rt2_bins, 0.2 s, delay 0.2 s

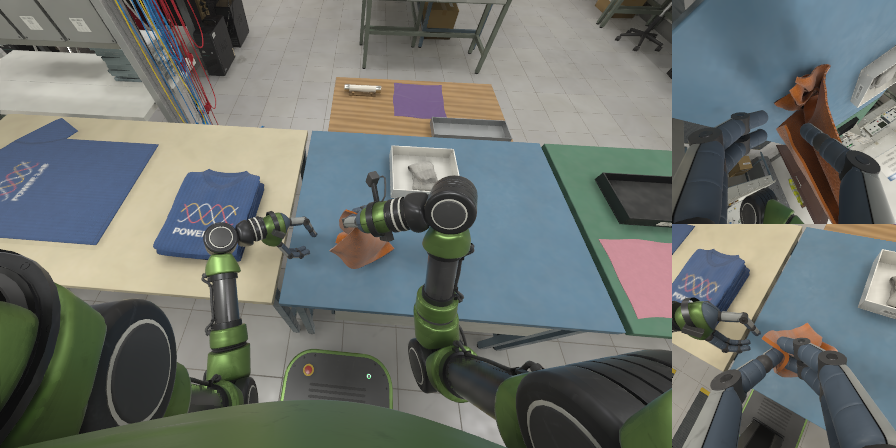R 436 -12 1092, 50 35 -79, 49 -87 -7, 0, tips 0 -8 145, 12 1 146, -12 3 146. L 445 120 927, 12 -68 -73, 75 -42 51, 35, tips 0 27 146, 12 -26 146, -12 -26 146. Base. Camera 101 7 1601, 52 5 -85, 9 -100 0

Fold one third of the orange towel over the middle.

0 128 128 128 128 128 128 255 128 128 128 128 128 128 128 128 128 123 112 125 125 131 129 184 128 128 128 128 128 128 128 128 128 128 128 128
